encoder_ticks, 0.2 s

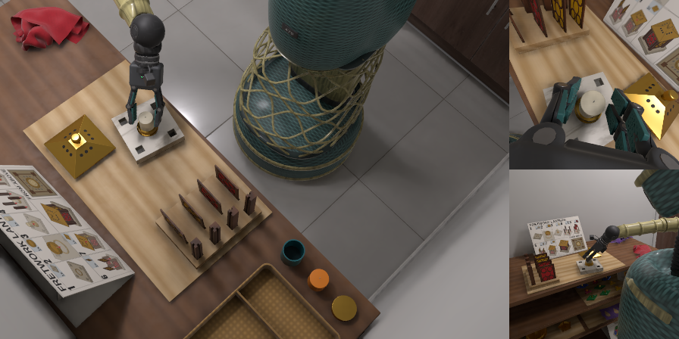R joints 108 56 80 127 72 54 45, 703 -99 97, 56 40 -72, 58 -81 0, 54. Torso joints 485. Camera 1115 534 1506, -32 -21 -92, -65 76 6
3279,2682,2954,3496,2864,2657,2560,54,485

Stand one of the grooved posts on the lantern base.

3289,2688,2957,3500,2874,2659,2549,54,485
